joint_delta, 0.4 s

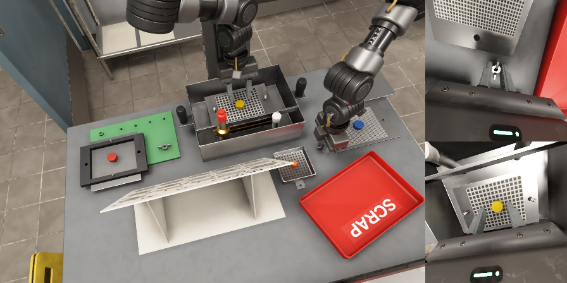R joints 106 -3 -114 126 -69 -12 33, 400 -37 103, 24 1 -97, 6 -100 0, 46. L joints 94 16 -123 80 -59 10 68, 583 189 13, 0 0 -100, 100 6 0, 18. Torso joints 765. Base. Camera 996 -151 865, -51 0 -86, 16 98 -9

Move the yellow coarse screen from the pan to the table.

R496500498499500494500500 L500499500499500500500482 B500500500
